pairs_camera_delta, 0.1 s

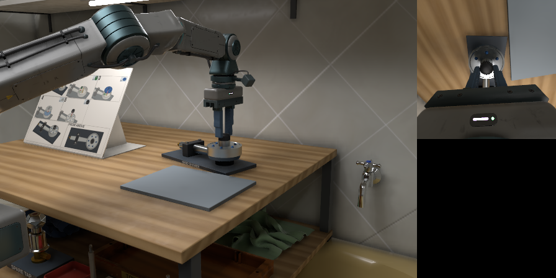R 42 -19 1110, 1 97 23, -67 18 -72, 30. Base. Camera 329, -2 -97 -22

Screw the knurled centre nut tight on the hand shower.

position x=+1 y=+0 z=-1 rotation rx=+0.1 ry=+3.9 rz=+0.9 grip=-10 | base forward=+0 left=+0 turn_left=+0.0
